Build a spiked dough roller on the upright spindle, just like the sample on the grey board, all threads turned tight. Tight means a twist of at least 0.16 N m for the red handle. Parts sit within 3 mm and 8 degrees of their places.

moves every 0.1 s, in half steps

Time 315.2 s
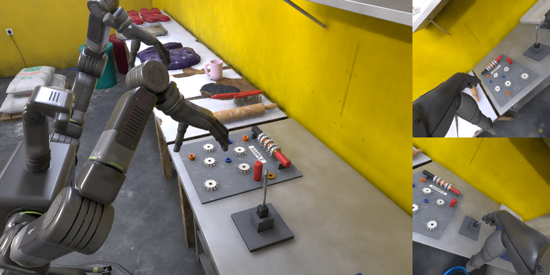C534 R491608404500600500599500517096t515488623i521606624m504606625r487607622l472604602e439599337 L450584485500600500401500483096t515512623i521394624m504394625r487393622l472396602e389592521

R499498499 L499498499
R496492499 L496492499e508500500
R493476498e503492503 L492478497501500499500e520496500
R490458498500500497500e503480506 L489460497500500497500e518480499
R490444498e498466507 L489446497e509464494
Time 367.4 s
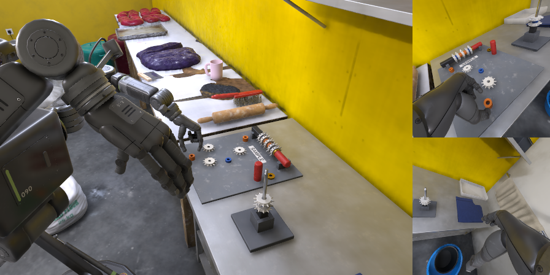C534 R475577340500600500595500469096t515488623i521606624m504606625r487607622l472604602e396571311 L479670485502593463400502500025t515481624i515426625m506457574r490460566l478461559e388617546

L497528483t500496500i500504500
L497530489t499500500i500501500
L497526494t501492499i501509499m500500499r500500499l501500499
L497516497t500499500i500502500m500499500r500500501l501500500
Lt500495499i500505499m500499500r501500500
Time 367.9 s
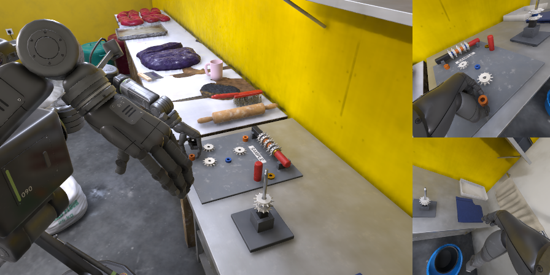C534 R475577340500600500595500469096t515488623i521606624m504606625r487607622l472604602e396571311 L479676484502593463400502500017t515476624i516432625m506456574r490460566l479461559e390617546

Lt499502500i499497500m500500501r500500501
hold
Lt500502501
Lt500496501i500503501
hold
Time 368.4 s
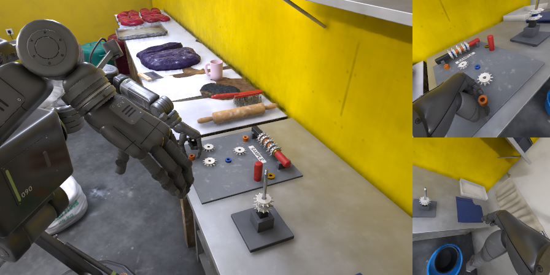C534 R475577340500600500595500469096t515488623i521606624m504606625r487607622l472604602e396571311 L479676484502593463400502500016t515475625i515431626m506457574r490460566l479461559e390617546

Lt500494500i500505500
Lt500494500i500507500
Lt500495500i500506500
Lt500498499i500503499
Lt501495498i501505498m500500498r500500498l500500499
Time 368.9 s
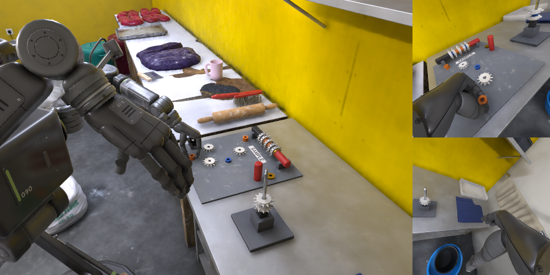C534 R475577340500600500595500469096t515488623i521606624m504606625r487607622l472604602e396571311 L479676484502593463400502500010t515471625i515436626m506456574r490460566l479461559e390617546

Lm500500497r500500497l500500497
L500490500t501493499i501506499m500500497r500500497
L500476500t500493499m500500497r500500497l500500498
L504456493i501507499m500500497r500500497l500499498
L510442479i501507498m500500497l500499498
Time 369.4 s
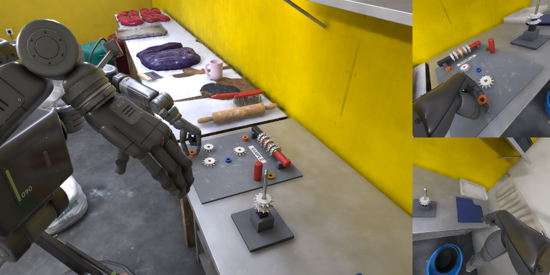C534 R475577340500600500595500469096t515488623i521606624m504606625r487607622l472604602e396571311 L480671483502593463400502500009t515470625i516436626m507456569r490460561l478460555e389617546

L525434459m500500497r500499498l500499498
L542436437
L555440422m500500498r500499499
L558442416500498500500
L559440417
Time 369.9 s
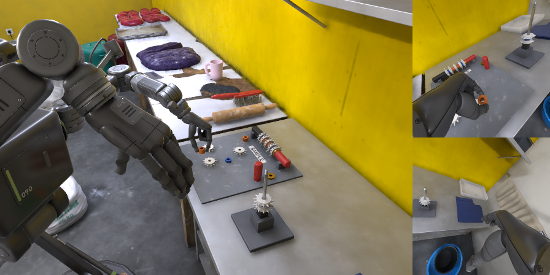C534 R475577340500600500595500469096t515488623i521606624m504606625r487607622l472604602e396571311 L490658469502593463400502500009t515470625i516437626m507456566r490459560l478459554e407616542

L556440417
L556440417e597478451
L555442416
L556440417
L555442419500498500500
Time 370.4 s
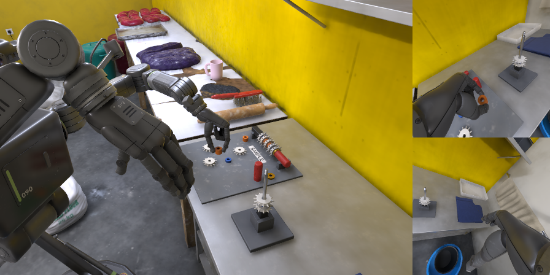C534 R475577340500600500595500469096t515488623i521606624m504606625r487607622l472604602e396571311 L506642447502593463400502499009t515470625i516437626m507456566r490459560l478459554e430611529

L555440419
L555440416
L554442417
L555442419500498497500e556464415
L555442419
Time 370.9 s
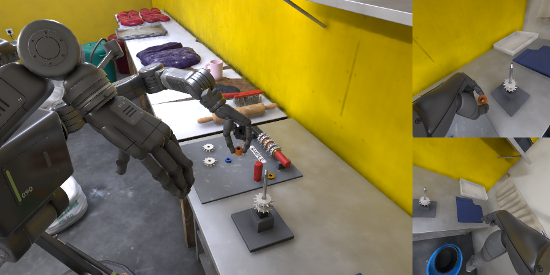C534 R475577340500600500595500469096t515488623i521606624m504606625r487607622l472604602e395571311 L521628427502593463400502498009t515470625i516437626m507456566r490459560l478459554e447604509

L556440417
L552444422500498500500
L549446427
L541456438t501493498r500499499
L529466455
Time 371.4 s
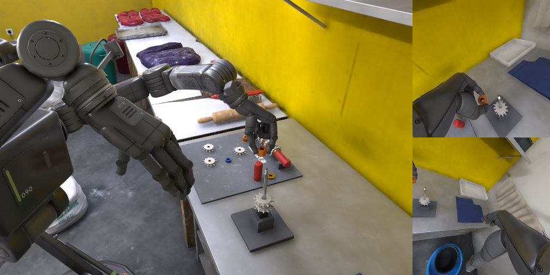C534 R475577340500600500595500469096t515488623i521606624m504606625r487607622l472604602e395571311 L533616409502593463400501497009t515470625i516437626m507456566r490458559l478459554e456596485

L516478473
hold
L500494497
hold
hold
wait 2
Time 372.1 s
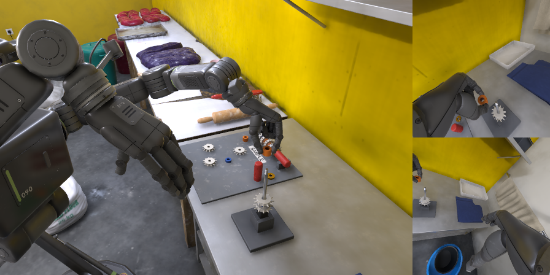C534 R475577340500600500595500469096t515488623i521606624m504606625r487607622l472604602e395571311 L535614406503593463400502497009t515470624i516437626m507456566r490458559l478459554e457595479

hold
L496498501
hold
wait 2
L496500479
L494502459
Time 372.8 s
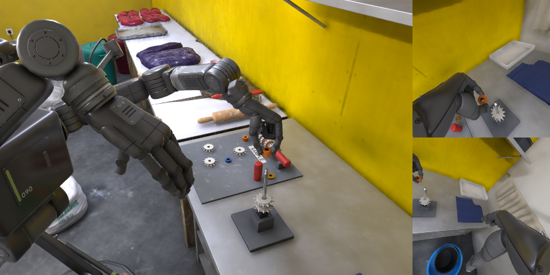C534 R475577340500600500595500469096t515488623i521606624m504606625r487607622l472604602e395571311 L535614405503593463400502497009t515470624i516437626m507456566r490458559l478459554e457595479

Re503500503 L492510452e505496468
L493518465
L496526482
L497530494
L499532501t502493498
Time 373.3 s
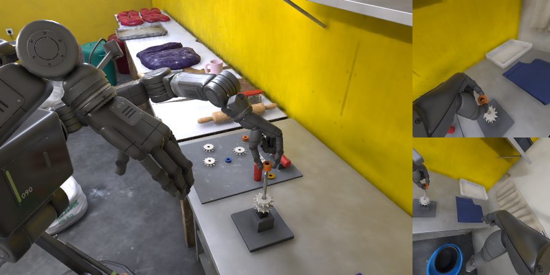C534 R475577340500600500595500469096t515488623i521606624m504606625r487607622l472604602e395571311 L534621398503593463400502497009t515470624i516437626m507456566r490458559l478459554e458596475

L497532503
L497540500
L496550499
L497564500
L499570501e503530511
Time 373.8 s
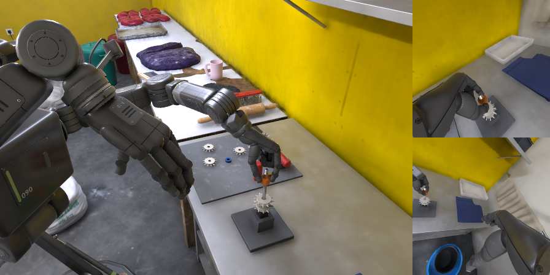C534 R475577340500600500595500469096t515488623i521606624m504606625r487607622l472604602e395571311 L534633398503593463400502497009t516470624i516437626m507456566r490458559l478459554e459602477

L499570501e503528509
L497562500e501524507
L497548500
L497530500
hold
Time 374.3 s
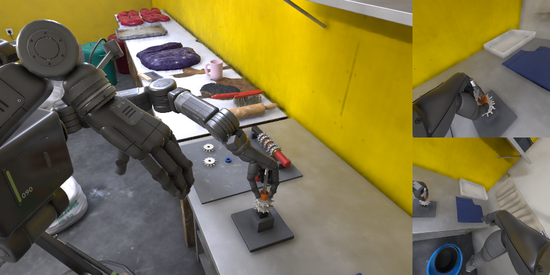C534 R475577340500600500595500469096t515488623i521606624m504606625r487607622l472604602e395571311 L534646398503593463400502497008t516470624i516436626m507456566r490458559l478459554e460607479

L497502500
L497498500
hold
hold
Lt500497499i500503499
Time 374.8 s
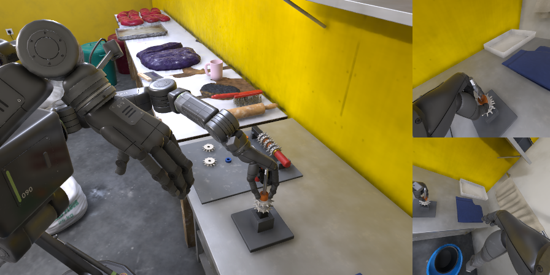C534 R475577340500600500595500469096t515488623i521606624m504606625r487607622l472604602e395571311 L534647398503593463400502497009t516470624i516436626m507456566r490458559l478459554e460608479

Lt500501500i500500501
L499496501i500499500
Lt500501500i500499500
Lt500502500i500498499
Lt500503500i500497500
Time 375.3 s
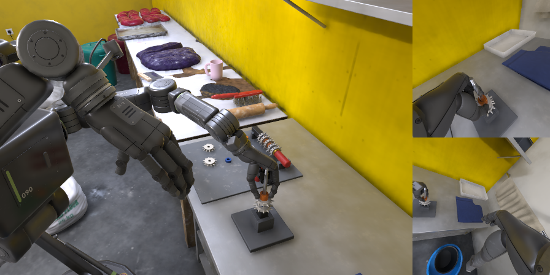C534 R475577340500600500595500469096t515488623i521606624m504606625r487607622l472604602e395571311 L534647398503593463400502497012t516472624i516434626m507456566r490458559l478459554e460608479

Lt500508500i500492500m500500502r500500502l500500502
Lt500510500i500490500m500502504r500501505l500501504
Lt499508500m500500506
Lm500500505r500502503l501501503
Li499499500r500500502
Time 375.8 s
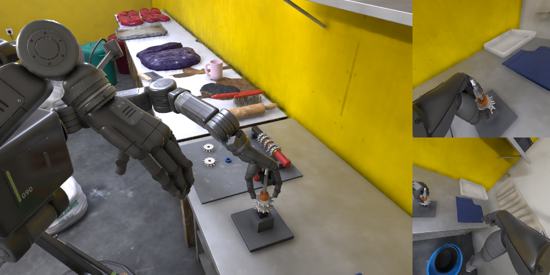C534 R475577340500600500595500469096t515488623i521606624m504606625r487607622l472604602e395571311 L534647398503593463400502497028t515483624i515423626m507457573r490460564l479461559e460608479

Lm500500502r500500502
L497490503l500500501
L497476508
L497468525
L494472548
L485488573
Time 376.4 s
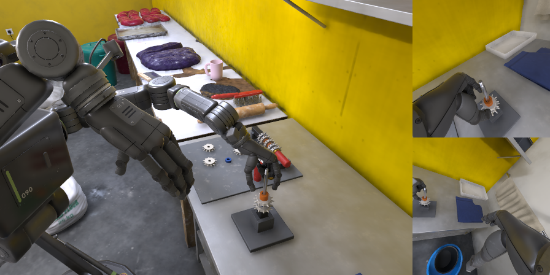C534 R475577340500600500595500469096t515488623i521606624m504606625r487607622l472604602e395571311 L534642403503593463400502497028t515483624i515423626m507457574r490459566l479461560e459606483

L472506594
L460524605500502500500e462516604
L452532605500504500500e455516603
L447534601500506500500e448518598
L445534598e441520594
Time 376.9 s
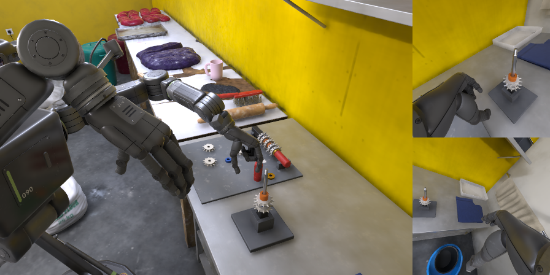C534 R475577340500600500595500469096t515488623i521606624m504606625r487607622l472604602e395571311 L526647425503593463400502498028t515483624i515423626m507457574r490459566l479461560e449610508

L446536600501504501500e435520588
L446536600501506501500e431516581
L446536600
L446534600499506501500
L448534598
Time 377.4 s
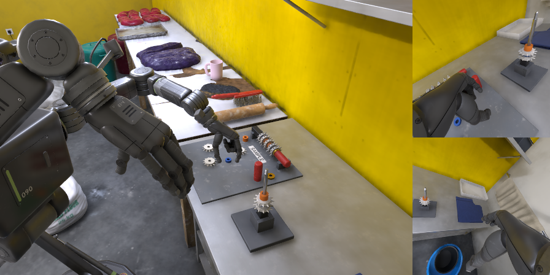C534 R475577340500600500595500469096t515488623i521606624m504606625r487607622l472604602e395571311 L512657453501593463400502503028t515483624i515423626m507457574r490459566l479461560e431614528

L448534598500504500500
L448532595500504500500
L449532594500506500500
L458526577
L471518556
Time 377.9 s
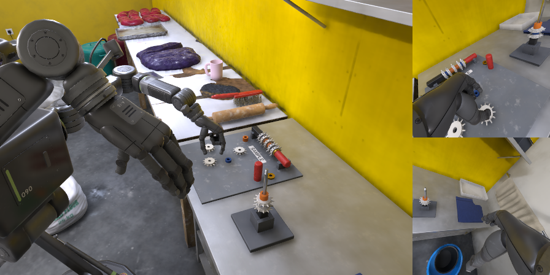C534 R475577340500600500595500469096t515488623i521606624m504606625r487607622l472604602e395571311 L500666476500593462400502507028t515483624i515423626m507457574r490459566l479461560e410616540

L481510532
L491504514
L494500503
L497498500
hold
hold
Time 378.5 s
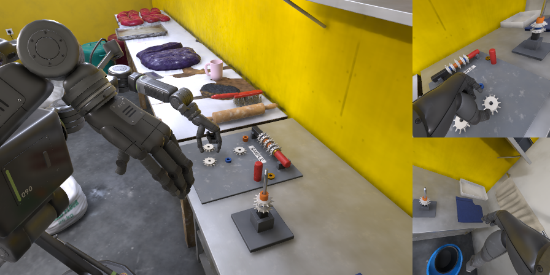C534 R475577340500600500595500469096t515488623i521606624m504606625r487607622l472604602e395571311 L497667481499593462400502507028t515483624i515423626m507457574r490459566l479461560e406616542

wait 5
L500496497
hold
hold
hold
L495508486
L495520474
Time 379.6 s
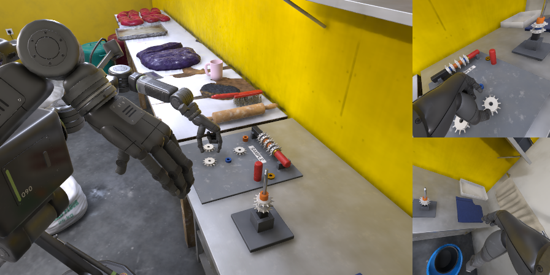C534 R475577340500600500595500469096t515488623i521606624m504606625r487607622l472604602e395571311 L498668480499593462400502507028t515483624i515423626m507457574r490459566l479461560e407616542

L495530474
L497530483
L497528491
L496524496
L496514499
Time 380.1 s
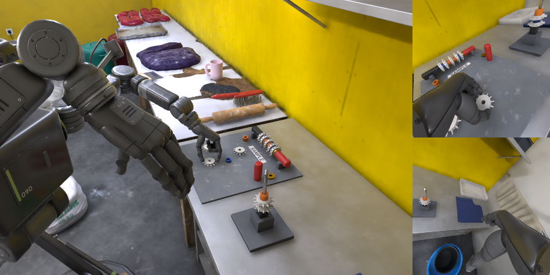C534 R475577340500600500595500469096t515488623i521606624m504606625r487607622l472604602e395571311 L497675476499593462400502507028t515483624i515423626m507457574r490459566l479461560e409617541

hold
L499500499
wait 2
Lt500495500i501506500
Li501502500
Li500501500
